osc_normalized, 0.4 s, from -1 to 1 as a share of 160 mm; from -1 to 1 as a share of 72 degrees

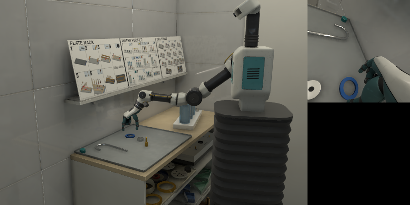R 659 -190 59, -1 1 -100, 91 42 0, 47, tips 15 4 125, 15 89 126, 6 44 74, -10 41 66, -21 39 59. Base. Camera 183 1514 654, 18 -95 -24, -98 -19 0

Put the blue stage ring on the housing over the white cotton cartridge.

[0.002, -0.002, -0.049, 0.000, 0.000, 0.000, 0.02, 0.000, 0.000, 0.000, 0.000, 0.000, 0.000, 0.000, 0.000, 0.000, 0.000, 0.000, 0.000, 0.000, 0.000, 0.000, 0.000, 0.000, 0.000]
